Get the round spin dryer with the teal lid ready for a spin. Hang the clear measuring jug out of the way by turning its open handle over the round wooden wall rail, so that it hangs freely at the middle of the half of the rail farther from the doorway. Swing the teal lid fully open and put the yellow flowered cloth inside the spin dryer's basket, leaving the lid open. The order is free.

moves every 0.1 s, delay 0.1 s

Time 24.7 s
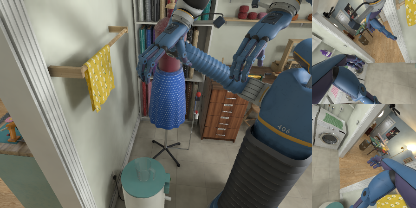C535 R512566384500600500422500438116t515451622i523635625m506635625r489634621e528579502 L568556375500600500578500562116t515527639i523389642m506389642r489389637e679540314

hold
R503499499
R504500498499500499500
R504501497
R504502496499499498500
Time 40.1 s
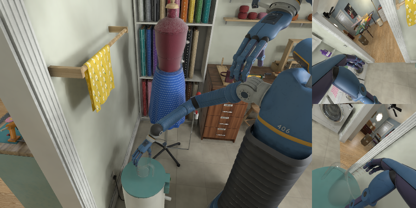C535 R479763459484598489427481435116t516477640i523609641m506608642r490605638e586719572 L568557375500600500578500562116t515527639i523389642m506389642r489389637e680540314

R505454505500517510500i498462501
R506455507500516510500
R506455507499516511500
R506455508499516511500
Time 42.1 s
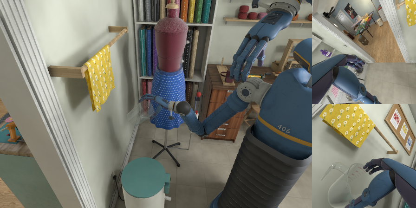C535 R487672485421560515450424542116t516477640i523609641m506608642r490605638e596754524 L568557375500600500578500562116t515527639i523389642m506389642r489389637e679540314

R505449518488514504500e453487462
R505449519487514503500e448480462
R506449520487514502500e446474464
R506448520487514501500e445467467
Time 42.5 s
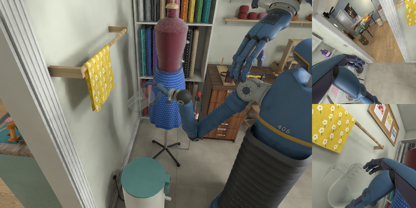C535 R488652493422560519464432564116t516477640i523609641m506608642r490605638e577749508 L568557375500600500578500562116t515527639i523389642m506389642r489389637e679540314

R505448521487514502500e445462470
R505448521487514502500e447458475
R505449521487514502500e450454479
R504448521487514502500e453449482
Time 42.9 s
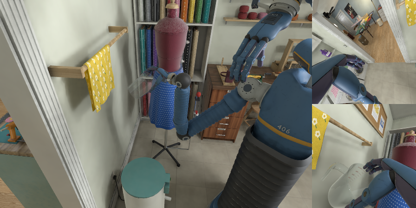C535 R490631502425563523480447582116t516477640i523609641m506608642r490605638e553733495 L568557375500600500578500562116t515527639i523389642m506389642r489389637e679541314

R504450521488513502500e457448486
R504451522488513502500e462449477
R504451522488513502500e467448454
R503450520487513502500e472443436
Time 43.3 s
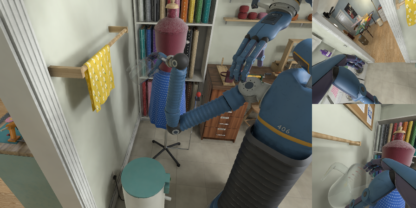C535 R491611512429565525498463593116t516477640i523609641m506608642r490605638e534710487 L568557375500600500578500562116t515527639i523389642m506389642r489389637e679541314

R502451519487513502500e478439431
R502452521488513502500e484433433
R500452522488514502500e489428438
R499451523488514502500e494421444
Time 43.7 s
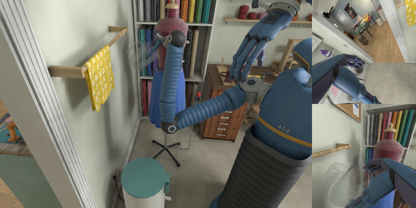C535 R491592521432569525517482597116t516477640i523609641m506608642r490605638e523682459 L568557375500600500578500562116t515527639i523389642m506389642r489389637e679540314

R496449523489513502500e500417449
R493449522490511502500e503419463
R490454518493509502500e501437486
R488461516496506502500
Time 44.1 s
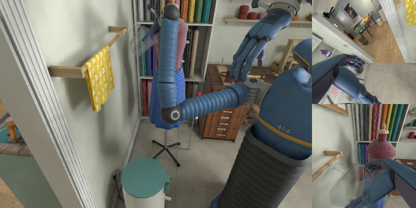C535 R489571531435572524534499594116t516477640i523609641m506608642r490605638e522645439 L568557375500600500578500562116t515527639i523389642m506389642r489389637e679540314

R488471512498503502500
R491480507
R496489502
hold
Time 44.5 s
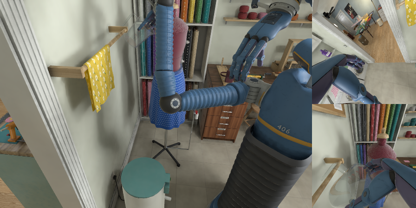C535 R483562535436573525538502592116t516477640i523609641m506608642r490605638e521630442 L568557375500600500578500562116t515527639i523389642m506389642r489389637e679540314

hold
L503498499
hold
hold
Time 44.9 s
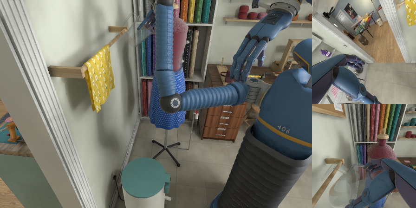C535 R483561535435572525538502592116t516477640i523609641m506608642r490605638e521630442 L568557375500600500578500562116t515527639i523389642m506389642r489389637e680540314

hold
R502498500
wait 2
R501499500
R499502500500500501500
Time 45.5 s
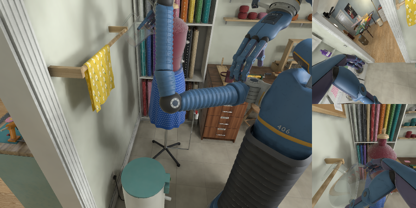C535 R483561535435572525538502592116t516477640i523609641m506608642r490605638e521630442 L568557375500600500578500562116t515527639i523389642m506389642r489389637e679540314

R496507499499500502500
R493511499499500503500
R489515500500499504500
R485518500500499505500
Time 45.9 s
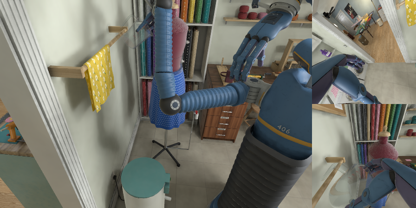C535 R481565535434571524538504592116t516477640i523609641m506608642r490605638e521633442 L568557375500600500578500562116t515527639i523389642m506389642r489389637e679540314

R482521501500500505500
R481523501500500506500
R480524502501500506500
R479524503501500506500
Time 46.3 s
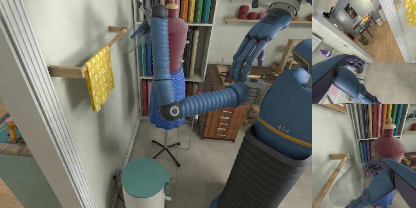C535 R472574535429566524537506593116t516477640i523609641m506608642r490605638e521643440 L568557375500600500578500562116t515527639i523389642m506389642r489389637e679540314

R479523503501500506500
R480523503500500506500
R483520502500500505500
R486516501501500505500
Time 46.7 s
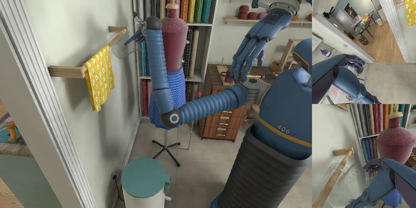C535 R462585537424560524536509593116t515477640i523609641m506608642r490605638e522654440 L568557375500600500578500562116t515527639i523389642m506389642r489389637e680540314

R491511501501500504500
R494506501
R497502500500500502500
R499500500
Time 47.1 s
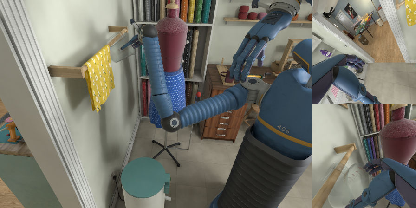C535 R456591537421556525536510593116t515477640i523609641m506608642r490605638e523661440 L568557375500600500578500562116t515527639i523389642m506389642r489389637e680540314

hold
R502498500
hold
hold
hold
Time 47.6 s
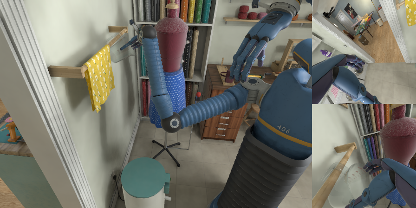C535 R456592537420555525536510593116t515477640i523609641m506608642r490605638e523662440 L568557375500600500578500562116t515527639i523389642m506389642r489389637e680540314

hold
R502497499
R502496499
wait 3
R502498500t499513503i499481502m500486501r501497501
R501499500t501500500i500500501m500500501r500500501
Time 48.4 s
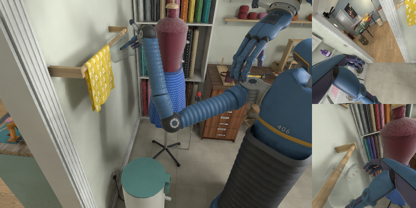C535 R456592537420555525536510593116t515477640i523609641m506608642r490605638e523661440 L568557375500600500578500562116t515527639i523389642m506389642r489389637e680540314

R500499500t500499500i500500501m500501500r500501500
R499499499i500499501
R499499499t500501500i500499500
Rt500502501m500499500r500501500
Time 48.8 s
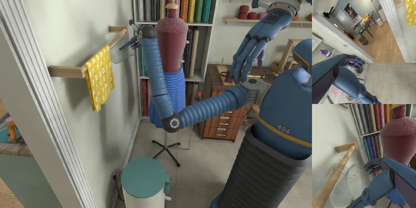C535 R455592537420555525536510593116t515473639i523612641m506611642r489607638e523662440 L568557375500600500578500562116t515527639i523389642m506389642r489389637e680540314

R501498500t500498499i500502499m500504498r500505500
Rt500493496i500506497m500508495r500510497
Rt500490494i500509494m500511493r500511495
R502498500t500489494i500510493m500510493r500510494
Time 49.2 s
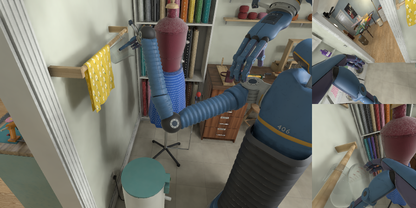C535 R454593537420555525536510593116t515471638i523615640m506615640r489612637e524662440 L568557375500600500578500562116t515527639i523389642m506389642r489389637e679540314

Ri500506496r500507495
Rt500496498i500501500m500502500r500504498
R505496499t500496497i500502499m500503498r500505497
R508493498t500493494i500506495m500506495r500507495
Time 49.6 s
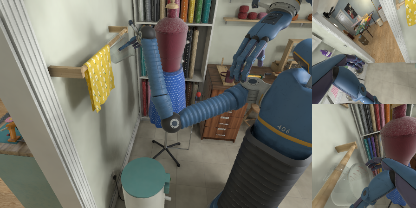C535 R454593537420555525536510593116t515461632i523624634m506625633r489623631e524662440 L568557375500600500578500562116t515527639i523389642m506389642r489389637e679540314

R514490496t500492492i500509492m500509492r500509492
R521488493t500497498i500501499m500500501r501500500
R527492490502500498500t500509507i500491507m500492507r500491507
R531499487504501497500t500512509i500489509m500488509r500488509
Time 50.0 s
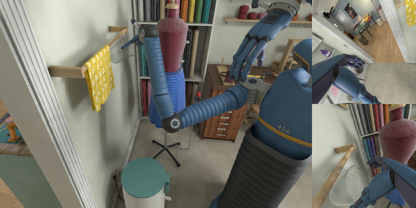C535 R459590535420555525535510593116t515453626i523631628m506632628r489631624e524661439 L568557375500600500578500562116t515527639i523389642m506389642r489389637e680540314

R531513484507501496500t500513508i500489508m500488508r500489507e510535495
R530526482509501495500i500490506m500489507r500490506e511558512
R527537481510501493500t500505503i500489505m500489505r500490504e516571517
R524543480510501493500t500503502i500489503m500489503r500489502e524569509
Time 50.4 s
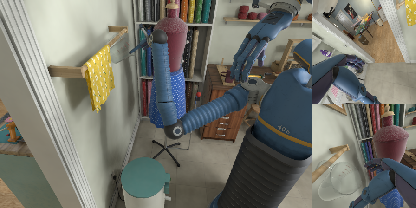C535 R472595529423557531537499593116t515468636i523616640m506616640r490616635e527674438 L568557374500600500578500562116t515527639i523389642m506389642r489389637e679540314

R522545478510500493500t500503501i500490501m500490501r500489500e531566500
R522545477511500493500t500505502i500490500m500490500r500489500
R521545478511501493500t499506503i500490500m500490500r500490500
R519546479511501492500t499509503i500489500m500489500r500490500
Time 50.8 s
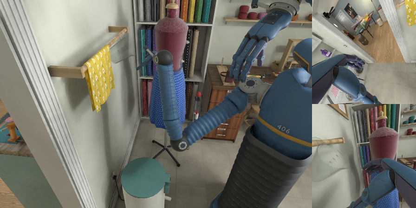C535 R481615521429558540536481591115t516473638i523602642m506602642r490601637e539702440 L568557375500600500578500562116t515527639i523389642m506389642r489389637e679540314

R519547479510501492500t500508502i500489500m500489500r500490500e545559506
R518547479510501493500t500508501i500489500m500489500r500489500e548557509
R518548479511501493500t500507502i500490500m500490500r500489500e552554510
R518547479511501493500t500507501i500490500m500490500r500489500e554551511
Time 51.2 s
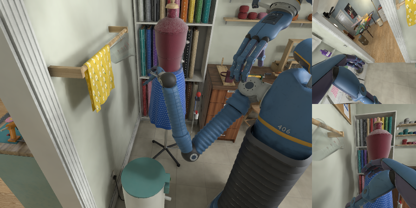C535 R489635512436558550534463586089t515484642i523588642m506588642r490588637e558727443 L568557375500600500578500562116t515527639i523389642m506389642r489389637e679540314

R517547479510500494500t500511500i500490500m500489500r500490500e557547513
R517547480510499495500t500513499i500489500m500489500r500490500e557545526
R518547480510497496500t500512500i500489500m500489500r500489500e555544544
R518547481509495497500t500508501i500489500m500490500r500489500e554541553
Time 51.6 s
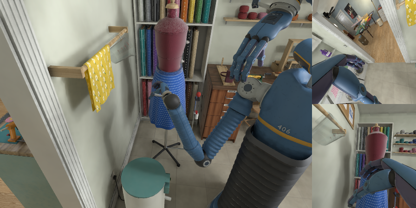C535 R497656504441554559531447579065t515495642i523574642m506574642r490574637e581747450 L568556375500600500578500562116t515527639i523389642m506389642r489389637e679540314

R517546482508493498500t500508501i500495500m500494500r500495500e549534567
R517546482508492499500t500509501i500495500m500494500r500496500e543526584
R517547482508491499500t500510501i500496500r500497500e540518590
R517549482508490499500t500511501e543511575
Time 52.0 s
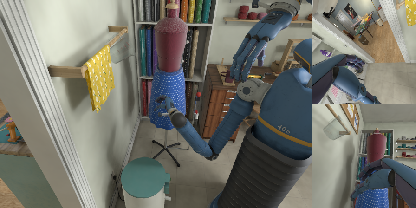C535 R503676496437548561522436573043t515506644i523564642m506564642r490564637e603762479 L568556375500600500578500562116t515527639i523389642m506389642r489389637e679540314

R517549481508490499500t500511501r500499500e545506559
R518549480508491499500t500504500i500497499m500498499e547504546
R517548481508491500500t501516501i499490497m500495498e546501538
R517549482508490500500t500501500i500501500m501500500e545499534
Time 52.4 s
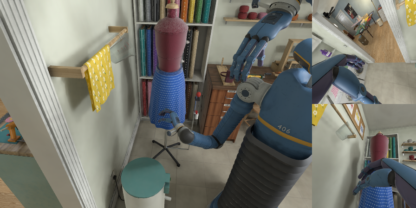C535 R510697488429541557512427567028t515518645i523560642m506561642r490562637e622766507 L568556375500600500578500562116t515527639i523389642m506389642r489389637e679540314

R517549482508490499500t500501500i500502501m500501501e540497532
R517550482508491499500t499496499i500506502m500503501e535495530
R516549483509491500500e529493529
R516549483509490500500e525492527
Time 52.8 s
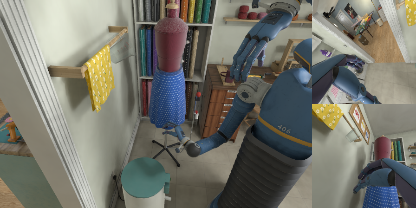C535 R516718480421534551503419558023t515522645i523560642m506560642r490562637e639764521 L568557375500600500578500562116t515527639i523389642m506389642r489389637e679540314

R516549483508490499500e520492525
R516549482508490499500e515492522
R515549483509491500500e511492519
R515550483509491500500e508493516
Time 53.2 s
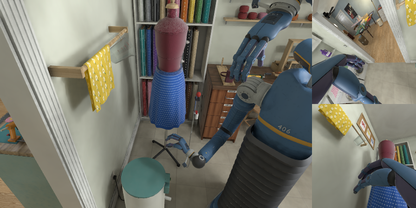C535 R523740472415528544495412547025t515522644i523561643m506561642r490562637e648761532 L568557375500600500578500562116t515527639i523389642m506389642r489389637e679541314

R515550484508490499500
R515550484508490499500
R514549484508490499500
R514550485509491499500
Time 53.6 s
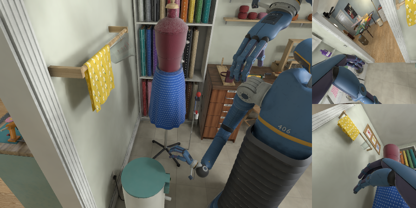C535 R528761465409523535489407534025t515522644i523561643m506561642r490562637e651758538 L568557375500600500578500562116t515527639i523389642m506389642r489389637e679540314

R513550486509491500500
R513550486508490500500
R512550486508490499500
R512551487509491499500
